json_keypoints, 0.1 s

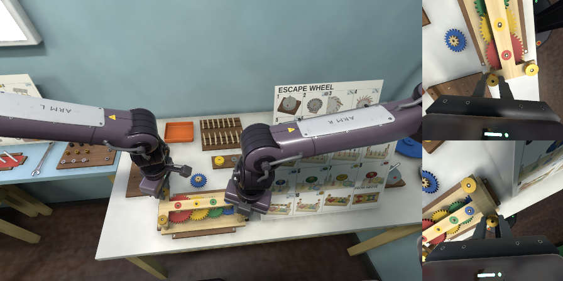R 343 -124 97, -1 0 -100, -43 -90 0, 27. L 429 112 97, 0 1 -100, -93 37 0, 27. Base. Head -6 49. Camera 134 -8 666, 65 -7 -75, -10 -99 0
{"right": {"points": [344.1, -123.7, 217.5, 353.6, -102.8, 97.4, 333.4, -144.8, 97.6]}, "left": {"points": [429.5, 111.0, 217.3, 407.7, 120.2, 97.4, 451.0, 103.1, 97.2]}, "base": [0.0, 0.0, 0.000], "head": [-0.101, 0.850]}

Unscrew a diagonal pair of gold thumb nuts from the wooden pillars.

{"right": {"points": [344.2, -124.1, 217.9, 343.2, -104.4, 97.9, 343.9, -143.6, 97.9]}, "left": {"points": [429.6, 112.0, 217.7, 409.9, 110.6, 97.7, 449.0, 114.3, 97.7]}, "base": [0.2, -0.2, 0.000]}
